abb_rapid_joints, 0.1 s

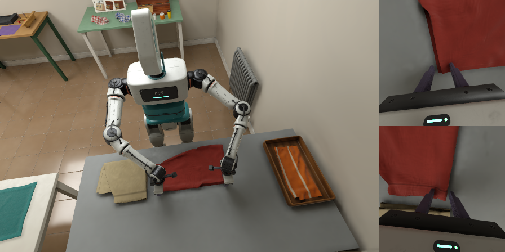R joints 83 5 -104 56 87 -81 -37, 551 -79 26, -1 -16 -99, 100 -1 0, 50. L joints 78 43 -94 72 82 -78 -61, 544 328 26, -1 6 -100, -100 2 1, 50. Torso joints 386. Base. Camera 898 115 1143, -58 3 -82, 11 99 -4
T_ROB_R: MoveAbsJ [82.6,5.1,-104.3,56.0,86.6,-81.2,-36.6], vmax, fine, tool0;
T_ROB_R: g_MoveTo 50.4;
T_ROB_L: MoveAbsJ [78.1,43.0,-94.0,71.9,82.4,-78.2,-60.7], vmax, fine, tool0;
T_ROB_L: g_MoveTo 49.9;
Set_torso [385.9];
Set_base [0.0,0.0,0.0];

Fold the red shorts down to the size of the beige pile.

T_ROB_R: MoveAbsJ [82.8,7.8,-104.2,60.3,84.6,-77.8,-34.2], vmax, fine, tool0;
T_ROB_L: MoveAbsJ [77.6,44.6,-93.4,73.8,81.3,-75.6,-60.0], vmax, fine, tool0;
Set_base [-0.3,0.0,0.0];
